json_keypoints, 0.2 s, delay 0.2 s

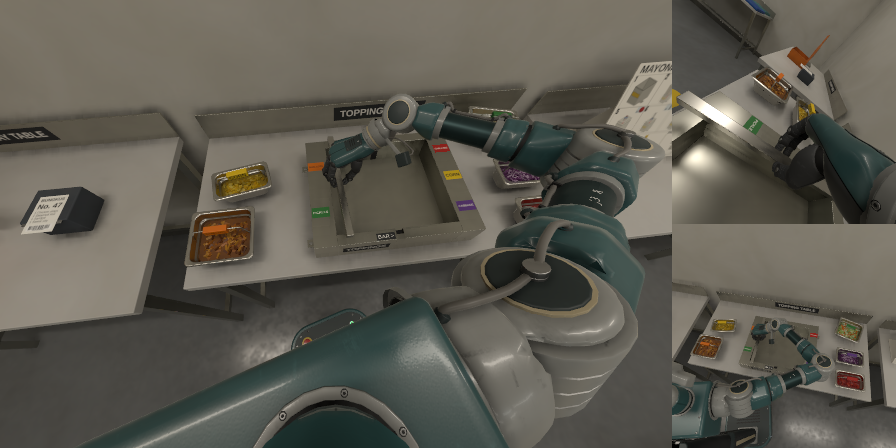R 455 -175 125, 2 18 -98, 21 96 18, 13, tips 15 31 124, 23 59 125, 6 59 125, -10 42 56, -22 42 51. Base. Camera 111 -28 622, 41 -16 -90, -37 -93 0
{"arm": {"points": [452.6, -196.3, 242.9, 451.4, -190.7, 121.9, 458.4, -159.1, 127.7], "thumb": [15.1, 31.3, 123.9], "index": [23.3, 59.2, 125.4], "middle": [5.9, 59.1, 125.2], "ring": [-10.0, 42.1, 56.3], "little": [-21.7, 41.6, 51.2]}, "base": [0.0, 0.0, 0.000]}

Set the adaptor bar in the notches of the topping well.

{"arm": {"points": [432.4, -313.3, 232.7, 433.3, -289.2, 114.7, 438.0, -270.5, 120.3], "thumb": [17.0, 48.8, 117.7], "index": [21.8, 49.9, 122.2], "middle": [5.5, 50.1, 121.2], "ring": [-10.1, 42.4, 56.0], "little": [-21.1, 40.7, 51.9]}}
